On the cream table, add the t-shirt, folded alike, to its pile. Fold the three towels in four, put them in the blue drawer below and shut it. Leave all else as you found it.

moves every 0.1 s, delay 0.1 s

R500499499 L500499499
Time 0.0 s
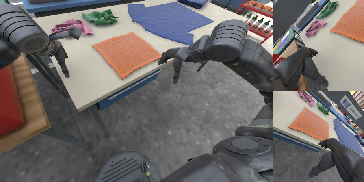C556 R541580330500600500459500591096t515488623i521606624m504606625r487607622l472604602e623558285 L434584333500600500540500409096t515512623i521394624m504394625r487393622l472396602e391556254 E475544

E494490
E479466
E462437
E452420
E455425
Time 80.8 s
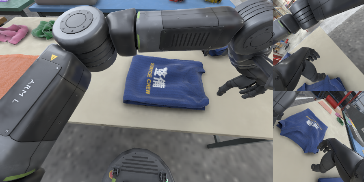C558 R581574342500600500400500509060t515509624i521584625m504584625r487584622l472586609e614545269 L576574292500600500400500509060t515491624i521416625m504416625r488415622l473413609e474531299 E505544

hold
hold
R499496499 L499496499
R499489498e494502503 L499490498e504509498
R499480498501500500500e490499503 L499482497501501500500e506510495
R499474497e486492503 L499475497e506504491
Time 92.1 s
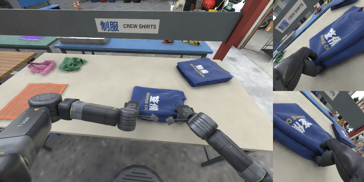C548 R555634321502599512509488599003t516539624i522557625m502556625r488552622l472553610e607614240 L498633327502599512491512401004t516464624i522444625m504446625r487449622l473448609e416584306 E505544

Lm501513494r500503499
Rt505542475
Ri497475488r500498499 Ll500501500
Lm499513494r502507497
hold
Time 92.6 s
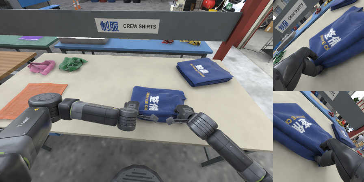C548 R555634321502599512509488599003t516539624i522557625m503556625r487551622l472552610e607614240 L498633327502599512491512401004t516464624i521444625m506446625r487450622l472450609e416584306 E505544

Rl500499500
Lt506457475
Lm500513494
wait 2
R499502500 L498502501
R500497501499500500500 L498497501i499525487
R500491502500500500500 L499491502500500500500
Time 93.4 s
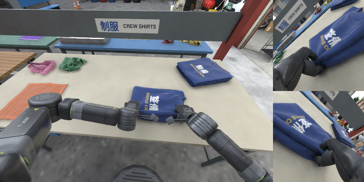C548 R555633321502599512509488599003t516539624i522557626m504556626r487551622l472551610e607614240 L498633327502599512491512401003t516464624i520444626m505447625r488452621l473450609e415583306 E505544

R500485502501500500500m501485493 L499485503501500500500
R499480502502500500500e502495511 L499481502502500500500i499526487e501489505
R499479502r500498500 L499479502502499500500m500514493
R500480502502500500500t506543474 L500480502502499500500
R500479503i497474487 L500480502502500500500t505457475
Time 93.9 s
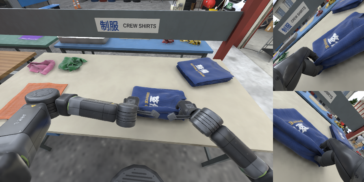C548 R555624322501599515509485598002t516539624i522557626m500554625r487550622l472551610e608612244 L497624328501599515491515401003t517464624i521445625m509446626r489452621l473450609e416579307 E505544

R499480502502500499500r501498499 L500480502502500500500
R499481502502500499500 L499481502
R500484501 L499484501501500500500
R500487501501500500500 L499488501501500500500
R499493500
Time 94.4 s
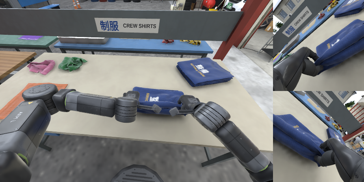C548 R555615323502598517509483598002t516539624i522557626m500554625r487550622l472551610e607610249 L497615330501599517491517402003t517464624i521445626m509446626r489452621l473450609e416575309 E505544

hold
L500499499
hold
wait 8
R500494503501501500500 L500495503501500500500e499493502
R500489507502501500500 L500490507503500499500
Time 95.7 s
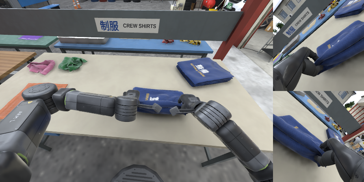C548 R555615323502598517509482598002t516539624i522557626m501554625r488550622l472551610e607610249 L498615330501598517491517402003t517464624i521445626m509446626r489452621l473450609e416574309 E505544

R500482511504500500500 L500483512504500499500
R500479514504500500500 L500479514504500500500
R501477516505500499500 L501477516504500500500
R501477517505500499500 L501477517505500499500
R501477518505500500500 L501477518505500499500
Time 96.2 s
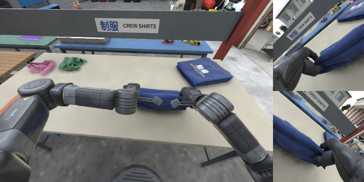C548 R556606330503597524509476597002t516539624i522557626m501555626r488550622l472551610e605608257 L498606337502597524491524403003t517464624i521445626m509446626r489452621l473450609e416569310 E505544

R501477518505500500500 L501477518505500500500
R501478517505500500500 L501478517505500500500
R501478518505500499500 L501479517505500499500e500487502
R501479518505500499500 L500479518505500499500
R501479518505500500500 L500479518505500499500
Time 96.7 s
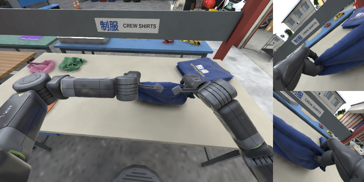C548 R556596339503595531509469594002t516539624i522558626m501555626r488550622l472551610e604605264 L499596346503595531491531405003t517463624i521444626m509446626r489452621l473450609e416564311 E505544

R501480518505500500500 L501480519505500500500
R501480519506500499500 L502480519506500500500
R501481520506500499500 L501480520507500499500
R502481520507500500500 L501482520507500499500
R502482521507500500500 L501483521507500499500e501492501
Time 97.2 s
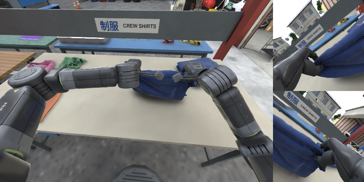C548 R557585351504591541508459591002t516539624i522558626m500555626r488550622l472551610e601600271 L500585358504591541492541409003t517463624i521444626m509446626r489452621l473450609e417560312 E505544

R502483522508500499500 L502483522507500499500
R501483522508500499500 L502482522508500499500
R502483521508500499500 L502483521508500499500
R502482520507500500500e499492509 L502482520507500499500l500501500
R502480518507500500500 L502481518507500499500
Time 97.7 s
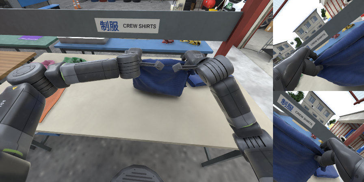C548 R559576363505585552507448585002t516540624i522558626m500555626r488550622l472551610e599597276 L502576370505585552492552415003t517463624i521444626m509446626r489452621l472450609e419557312 E505544

R502479516508500499500 L501479516508499499500
R502477514508500499500l500499500 L501477514508500500500e503491501
R501476512508500499500 L502476512508500500500e503489501
R501475510508501500500 L502475511508500499500
R501479508507500500500 L501479508506500499500
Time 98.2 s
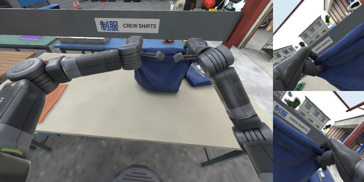C548 R560565372506578563507437577002t516540624i522558626m500555626r488550622l472550610e598593280 L503565379506578563493563423003t517463624i521444626m509446626r489452621l472451609e421553313 E505544

R501483505505500500500 L500483505505500499500
R500490502 L500490501
hold
hold
hold
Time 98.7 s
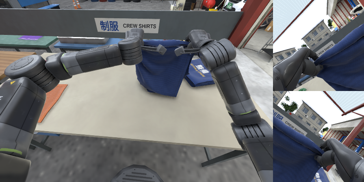C548 R561560374506574567507433574002t516540624i522558626m500555626r488550622l472550610e598592281 L503560381506574567493567426003t517463624i521444626m509446626r489452621l472451609e421551313 E505544

hold
L499499499
R499498498
hold
hold
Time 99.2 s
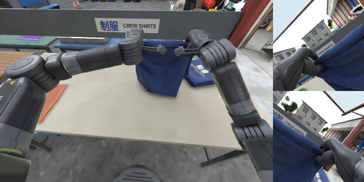C548 R560560374506574567507433574002t516540624i522558626m500555626r488550622l472550610e598592281 L503560381506574567494567426003t517463624i521444626m509446626r489452621l472451609e421552313 E505544

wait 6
R500490500501500500500 L499490501501500500500
R500480503502500500500 L499480503502500500500
R499469507504500499500 L499469507504500500500
R499464511505500499500 L500464511505500500500e504482500
R499463514505500500500 L500463514505500499500
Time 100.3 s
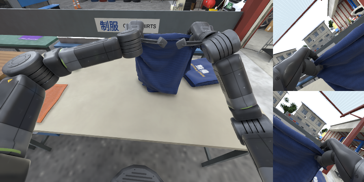C548 R561551377507572570506430571002t516540624i522559626m500555626r488550622l472550610e597589284 L503551384506572569493570429003t517463624i521444626m509446626r489452621l472451609e422549313 E505544

R500465516505500500500 L500465516505500499500
R500470518505500499500 L500470518505500499500
R501473520505500499500 L500472521505500500500
R501476524505500500500 L501476524505500500500
R501478526505500500500 L501478526505500499500
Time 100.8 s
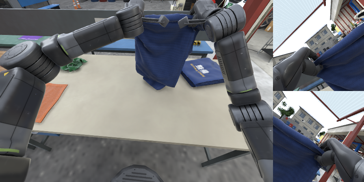C548 R561534389507565575506424565002t516540623i522559626m500555626r488550622l472550610e591577293 L504534396507565575494576435003t517463624i521444626m509445626r489452621l472451609e427541314 E505544

R501480530505500500500 L501480529505500499500e516493502
R502481533505500499500 L501481533505500499500e520491502
R502483536505501499500 L502483536505500499500
R502485537505501500500 L502486537505500500500i498527487
R501490532504500500500 L502491532504500500500
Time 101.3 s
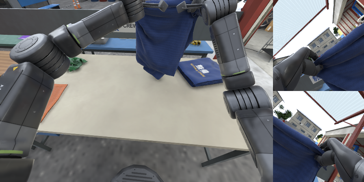C548 R563525407508560580506420559001t516541623i522559626m500555626r488550622l472550610e583567299 L505525414507559580495580441003t517462624i521444626m509445627r489452621l472451609e439538315 E505544

R501494523504500500500 L501494523504500500500
R501496511 L500496512
Lt504457475m496516492
R499497498 L499498498
hold
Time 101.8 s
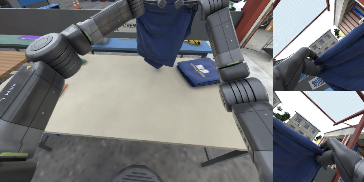C548 R563524413508557582505418557001t517541623i522559626m500555626r488550622l472550610e580564301 L506524420507557582494582443003t518462624i522443627m508445627r489452621l472451609e444538315 E505544

R499499499 Li497528486
Lm497517491
hold
hold
Lt505457474i497530485r500503498
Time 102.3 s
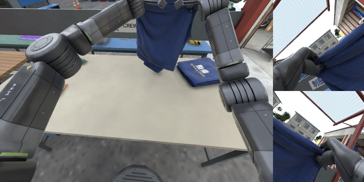C548 R563524413508557582505418557001t517541623i522559626m500555626r488550622l472550610e580564301 L506524421507557582495582443002t517461624i521443627m501447626r489455620l472451609e444538315 E505544

hold
hold
hold
hold
hold
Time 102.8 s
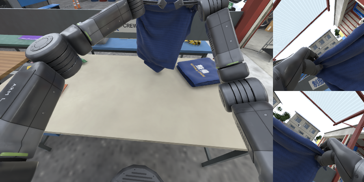C548 R563524413508557582505418557001t517541623i522559626m500555626r488550622l472550610e580564301 L506524421507557582495582443001t517461624i522442627m501447626r488455620l472451609e444538315 E505544

hold
hold
hold
hold
hold
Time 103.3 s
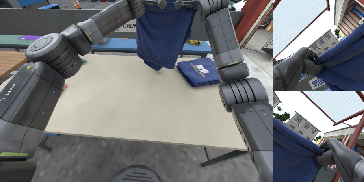C548 R563524413508557582505418557001t517541623i522559626m500555626r488550622l472550610e580564301 L506524421507557582495582443001t517461624i522442627m501447626r488455620l472451609e444538315 E505544

hold
hold
hold
hold
hold
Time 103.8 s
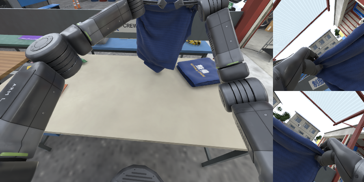C548 R563524413508557582505418557001t517541623i522559626m500555626r488550622l472550610e580564301 L506524421507557582495582443001t517461624i522442627m501447626r488455620l472451609e444538315 E505544

hold
hold
hold
hold
hold
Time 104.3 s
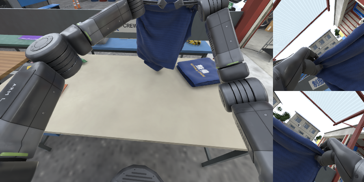C548 R563524413508557582505418557001t517541623i522559626m500555626r488550622l472550610e580564301 L506524421507557582495582443001t517461624i522442627m501447626r488455620l472451609e444538315 E505544

hold
hold
hold
hold
hold
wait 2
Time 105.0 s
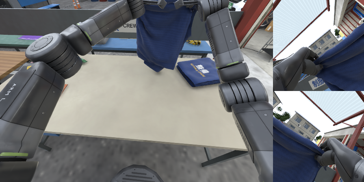C548 R563524413508557582505418557001t517541623i522559626m500555626r488550622l472550610e580564301 L506524421507557582495582443001t517461624i522442627m501447626r488455620l472451609e444538315 E505544

hold
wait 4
R499504495499500500500 L499504494499500499500
R499510490498500500500 L498510490498500500500
R498518484497500500500e511516494 L497518484497500500500
R498523481497500500500e513520491 L498523480496500500500e483509501
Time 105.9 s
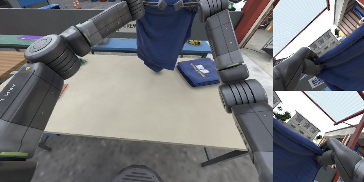C548 R563526412508558581505419558001t517541623i522559626m500555626r488550622l472550610e581566300 L506526419508558581495581442001t517461624i522442627m501447626r488455620l472451609e442539315 E505544

R498526479496500500500 L498526478496500500500e482509500
R498525479496500500500 L498526478496500501500
R497526478496500501500 L497527477496500501500
R498526478496500501500 L497526477496500500500
R498525478497500500500 L497525478496500500500
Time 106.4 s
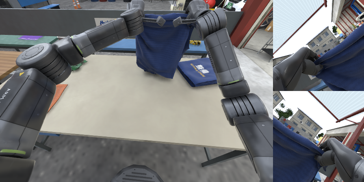C548 R562541401507564577506423563001t517541623i522559626m500555626r488550622l472550610e588580293 L504541407507564577494577437001t517461624i522442627m501447626r488455620l472451609e431546315 E505544

R498525478497500500500 L498526478497500500500
R497526477497500500500 L498525477497500500500e490510499
R498526477497500500500 L498525477497500500500e489509498
R498525477497500500500 L498525477497500500500
R498525477497500500500 L497526477497500501500
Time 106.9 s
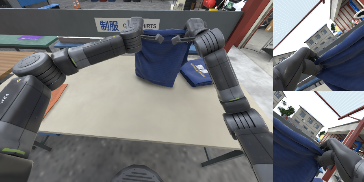C548 R561555389507568573506426567001t517541623i522559626m500555626r488550622l472550610e592591286 L504555396507568573494574433001t517461624i522442627m501447626r488455620l472451609e425552314 E505544

R497525477497500500500 L497525477497500501500
R497525477497500500500e509515484 L497525477497500500500
R498525477497500501500 L498526476497500500500m504515492
R498525477497500501500 L498526476497500500500e493511497
R498524476497500500500 L498524477497500500500e494508497
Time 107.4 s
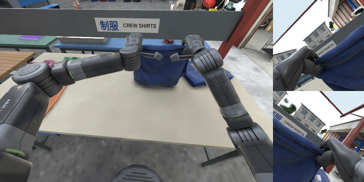C548 R560568379507571570506430571002t517541623i522559626m500555626r488550622l472550610e596597278 L503568385507571570494570429001t518461624i522442627m502447626r488455620l472451609e421558313 E505544

R497524476497500500500 L498524477497500500500m499516491
R497525477497500500500 L498525476497500501500
R498525477497500500500 L497525476497499501500
R498524477497500500500 L497524477497499500500
R498524476497500500500 L498524476497500500500e496511497
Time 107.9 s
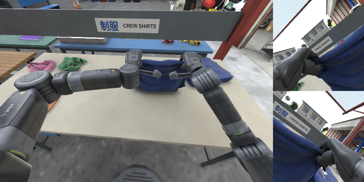C548 R559583366507575566507433574002t517540624i522559626m500555626r488550622l472550610e599607266 L501583372506575566494566426001t518461624i522442627m502447626r489456619l472451609e418566311 E505544

R497524476496500501500 L498525475496500500500e496510497
R497524476495500501500 L498524476495500500500
R498524476495500500500 L498524476495500501500
R498525476496500500500 L497525476496500501500
R498524476496500500500e506506479 L497524476496500500500
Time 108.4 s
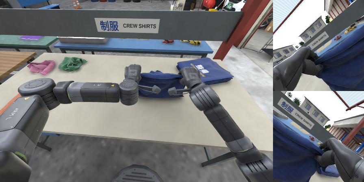C548 R558596354506579561507439579002t517540624i522559626m500555626r488550622l472550610e602612254 L500596360506579561493561421001t518461624i522443627m502447626r489456619l472451609e416573309 E505544

R498523476495500500500e506504480 L497524476495500500500
R497523476495500501500e505504479 L498523476495500501500
R497524476495500501500 L498524476496500501500
R497524475496500500500 L498524475496500500500e500512496
R497523475496500500500 L497524475495500500500e500512496
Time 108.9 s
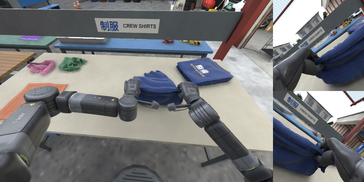C548 R557609342505584554508445583001t517540624i522559626m500555626r488549622l472550610e604615243 L499609348505584555492555417001t518461624i522443627m502447626r489456619l472451609e416580307 E505544

R497523475495500500500 L497523474495500500500e501513495
R498522475495500500500 L497522475495500501500e501514494
R498522475495500500500 L498522475495500501500e502514494
R497522475494500501500 L498521474495500501500e502514494
R497521474493501501500 L498521473494500500500e502513494
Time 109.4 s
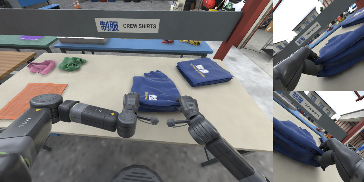C548 R556622328505588547508452588001t517540624i522559626m500555626r488549622l472550610e606616231 L498622335504588547492547412001t518461624i522443627m502447626r489456619l472451609e416587304 E505544

R497519474493501500500 L497520474492500500500
R498516478494500500500 L498516479493500500500
R498511484495500500500 L498511485495500501500
R499505492 L499505492
L499502497
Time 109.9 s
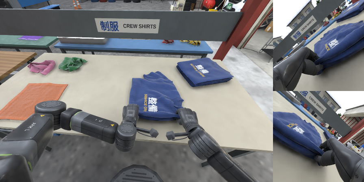C548 R554630317504592538509462592001t517540624i522558626m500555626r488549622l472550610e606616224 L497630324504592538492538408001t518461624i522443627m502447626r489456619l472451609e416592302 E505544

hold
hold
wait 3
R500500501
hold
hold
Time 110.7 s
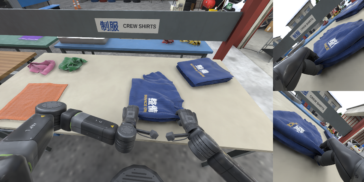C548 R555631318505592538509462592001t517540624i522558626m500555626r488549622l472550610e606616224 L497631323504592538491538408001t518461624i522443627m502447626r489456619l472451609e416592302 E505544

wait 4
R499500499498500501500t505541476i498473487r500499500l500501500 L500500498498500500500t503458476i497529486m503515492r500501500
R499500497496500501500t502526487i498484493m504494496r499506501l498508501 L499500497496500500500t501472486i498517492m502504496r499491502l497492502
R499500496493500501500t499495499i500507499m503513500r498524502l498521502 L499500495494500500500t498503499i499493499m501487500r498478503l497476503
R499500495491500500500t498472501i501520499m502524500r499529501l499529501 L499500494493500501500t497525500i500480499m501476499r498467503l500468501
R499499494491500501500t498468501i501524499m502526499r500527499l501523499 L499500493492499501500t497531501i500475499m501473499r500475501l503473498
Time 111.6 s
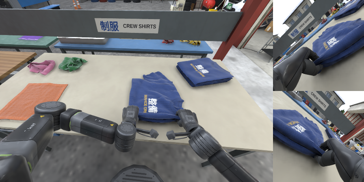C548 R554631316503595530509470595017t516534624i521565625m503566626r486569624l470569612e607616227 L497631321503595531491531405016t516466624i521436626m503435626r487435623l469430612e416592302 E505544

R499499493490500501500t499472500i500521499m501518499r502514498 L499500493491500501500t498528500i500478498m501480499
R499499493490500501500t500490499i500508500m501507499l502508498 L499499493491500500500t499511499i500490499m501491499r501491499e500496502
R498499494490500501500t500499500m500501500 L499499493492500500500t500501500i500498500m500499500l500498500
R499499494491500501500 L499499493492500501500l500499500
R499499493491500500500i500499500 L498499492491500501500i500502500
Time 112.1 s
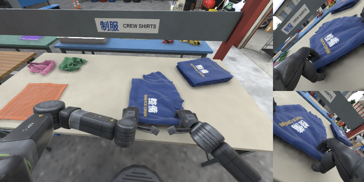C548 R554631312501599513510487599058t515510624i521584625m504583625r488583622l472585609e606616232 L496631317502599516491516402059t515490624i521416625m504417625r487417622l472415609e416591302 E505544

R499498491490500500500 L499498491491500501500i500501500
R498498490490500501500 L499498490491500501500
R498498490490500501500 L499498489491500501500
R499497490491500501500 L498498489491500500500
R499497491491500501500 L498497490491500500500
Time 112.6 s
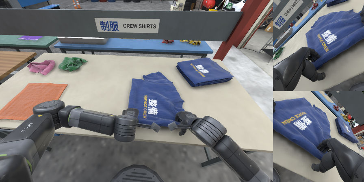C548 R553631306500600496510504599058t515510625i521583625m504583625r488583622l472585609e605616237 L496631311500600500491500400057t515489625i521417625m504417625r487417622l472415609e416591302 E505544

R499497492490500500500 L499497492491500501500
R499497495490500500500e498498515 L499497494492500501500
R499496498492499501500 L500496497493501501500
R499495499494497501500 L500495499495502500500
R500493500496496500500 L501494500497504500500
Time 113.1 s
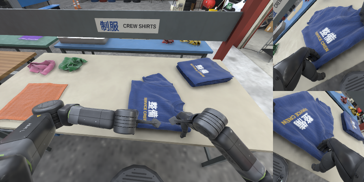C548 R553629303499598481508519598058t515510625i521583625m504583625r488583622l472585609e604615243 L496629308499599487490486401057t515489625i521417625m504417625r487417622l472415609e416591302 E505544

R500492500498496499500e504494510 L502492500499504500500
R501490501498496500500e507491510 L503490500500504500500
R501489501498496500500e508490511 L504489500499504500500
R501487502498496500500e508488512 L504487500499505500500e503490507
R501486502498496500500e510485514 L505486501499504500500
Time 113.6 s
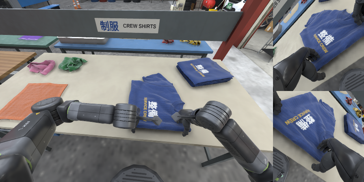C548 R554624303501597477501523597058t515510625i521583625m504583625r488583622l472585609e607610249 L498624308497599485482485403057t515489625i521417625m504417625r487417622l472415609e417587304 E505544

R501484503498496500500e512481515 L505484502499504500500
R502484505498496500500e512479515 L506484503499504500500
R502483506498496500500e511479515 L506484503500504500500
R502486505498496500500e509482512 L505486502500504500500
R501489503e507486509 L504489502e504487507
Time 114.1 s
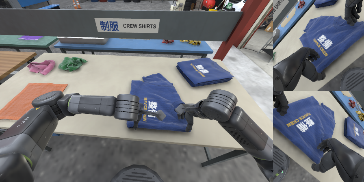C548 R555617306503596474494527596058t515510625i521583625m504583625r488583622l472585609e613600256 L501617309496599484475484405057t515489625i521417625m504417625r487417622l472415609e420583307 E505544

R500494501499499500500 L502494501
L500497500
hold
L499499499500500500500
hold
B502497500
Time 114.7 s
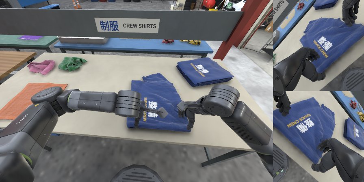C548 R555615306503596473493527596058t515510625i521583625m504583625r488583622l472585609e613599257 L501615310496599484474483405057t515489625i521417625m504417625r487417622l472415609e421580309 E505544

B510488500
B519475500
B528464500
R506502504 B533458500
B535456500
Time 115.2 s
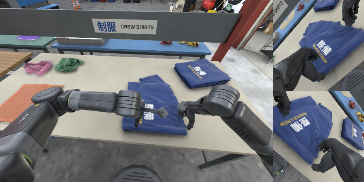C548 R556615307503596473493527596058t515510625i521583625m504583625r488583622l472585609e615599258 L502615310496599484474484405057t515489625i521417625m504417625r487417622l472415609e423580310 E505544

B532459500
B525467500
B516479500
hold
hold
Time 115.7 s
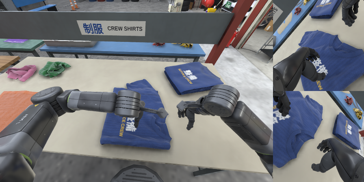C548 R554615305502596472493528596058t515510625i521583625m504583625r488583622l472585609e611599257 L500615309495599484475483405057t515489625i521417625m504417625r487417622l472415609e418580307 E505544

hold
hold
hold
hold
hold
